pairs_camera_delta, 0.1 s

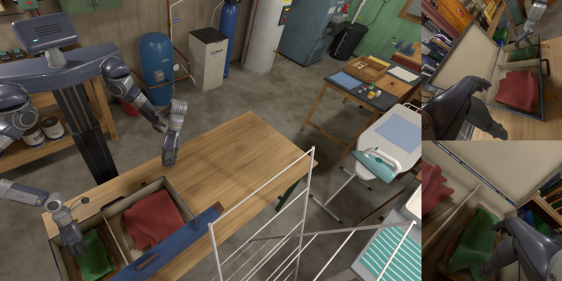R -590 464 1033, -9 67 73, 56 64 -52, 92, tips 15 -8 124, 21 97 127, 4 101 125, -12 102 122, -27 99 105. L -200 68 1078, -8 68 73, 20 -71 68, 96, tips 15 13 123, 21 -106 124, 4 -107 125, -12 -107 122, -28 -104 102. Base. Camera 1235, 9 -68 -73

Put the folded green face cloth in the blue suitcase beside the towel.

R: position x=-2 y=-2 z=+0 grip=+1 thumb thumb_x=+0 thumb_y=+0 thumb_z=+0 index index_x=+0 index_y=+4 index_z=-2 middle middle_x=+0 middle_y=+0 middle_z=+0 ring ring_x=+0 ring_y=+0 ring_z=+0 little little_x=+0 little_y=+2 little_z=-1 | L: thumb thumb_x=+0 thumb_y=+0 thumb_z=+1 index index_x=+0 index_y=-1 index_z=+0 middle middle_x=+0 middle_y=+0 middle_z=-1 little little_x=+0 little_y=+0 little_z=+0 | base forward=+0 left=+0 turn_left=+0.0
